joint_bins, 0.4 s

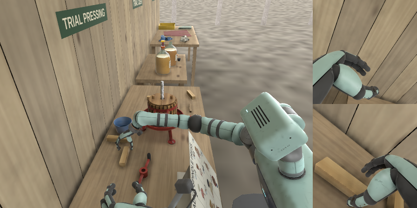R joints 73 58 -33 54 95 -68 22, 742 -383 49, -1 21 -98, 100 3 0, 55, tips 13 3 105, 20 72 105, 5 72 105. L joints 76 81 -9 116 97 -68 126, 571 183 440, 32 -90 -29, -94 -34 0, 34, tips 13 -15 105, 20 -62 105, 6 -63 105. Torso joints 97. Base. Camera 464 476 816, 10 -87 -48, -99 -10 -2

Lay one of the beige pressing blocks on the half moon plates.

122 123 128 125 123 137 123 141 128 130 128 128 124 128 128 124 128 128 128 128 128 128 128 128 109 128 128 128 128 128 128 128 128 128 128 128 128 128
